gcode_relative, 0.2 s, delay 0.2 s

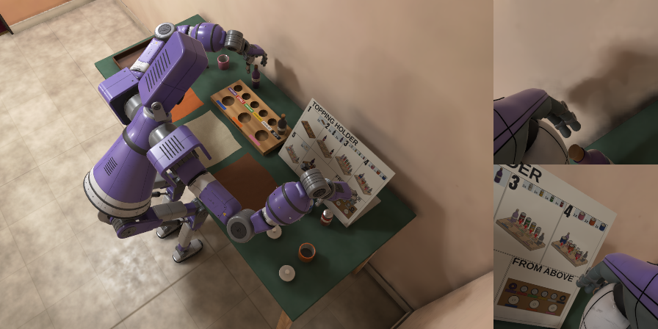R 436 -607 188, 0 0 -100, 92 -38 0, 96, tips 15 -12 123, 21 106 124, 4 106 125, -13 107 122. L 658 115 127, 0 0 -100, -100 0 0, 68, tips 15 -5 124, 24 -88 126, 6 -88 126, -10 -41 66. Base. Camera -140 -892 1367, 31 42 -85, 80 -60 -1

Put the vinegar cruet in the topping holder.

T2 G91 G1 X0.4 Y-0.4 Z-18.9 A0.0 B0.0 C0.0 S68.5
